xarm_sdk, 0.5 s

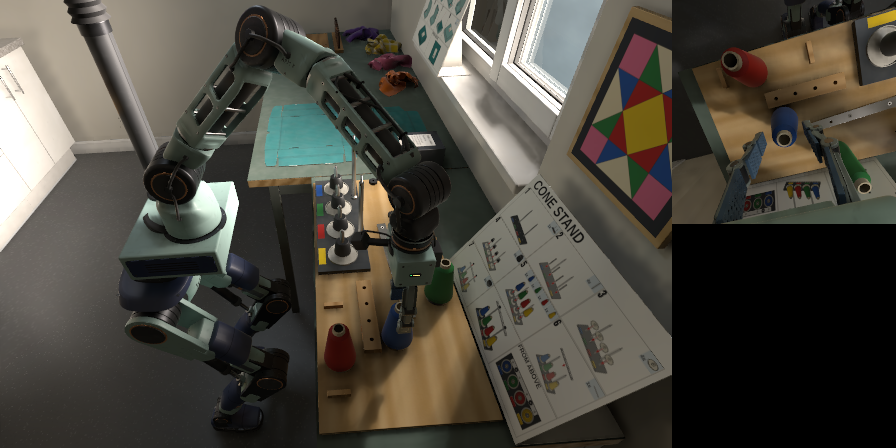R 481 -283 122, -1 0 -100, 0 100 0, 64. Base. Camera 352 -696 727, 2 74 -67, 100 -6 -3
arm.set_servo_cartesian([480.9, -282.9, 122.4, -179.7, -0.5, 180.0])
arm.set_gripper_position(395)
base.move(0.0, 0.0, 0.0)

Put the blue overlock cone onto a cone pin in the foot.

arm.set_servo_cartesian([480.9, -283.1, 113.7, -179.9, -0.5, 180.0])
base.move(-0.1, 0.1, 0.0)
